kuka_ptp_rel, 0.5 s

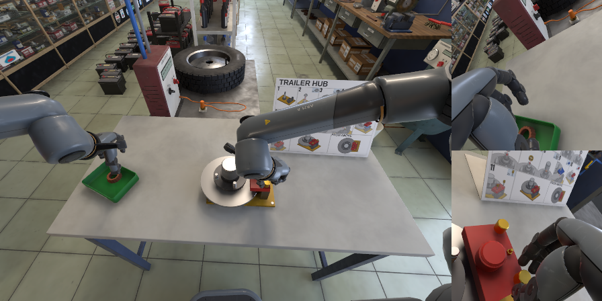R joints 95 54 -104 117 -112 89 -39, 441 -144 973, -2 1 -100, 55 -84 -2, 24, tips 17 27 124, 25 67 125, 6 66 124, -13 41 66. L joints 110 101 -122 124 -119 49 -109, 490 304 1037, 1 0 -100, -97 -26 -1, 29, tips 18 -16 108, 27 -78 109, 6 -44 75, -13 -40 66. Torso joints 729. Head -2 49. Camera 128 -3 1481, 66 -2 -75, -4 -100 0

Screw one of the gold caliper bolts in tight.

R: PTP_REL {A1 4.93, A2 20.31, A3 -10.40, A4 13.62, A5 -21.21, A6 -38.01, A7 -47.13}
R: GRIP(24.2)
L: PTP_REL {A1 -0.03, A2 -0.02, A3 -0.02, A4 -0.09, A5 0.03, A6 -0.08, A7 -0.05}
L: GRIP(29.0)
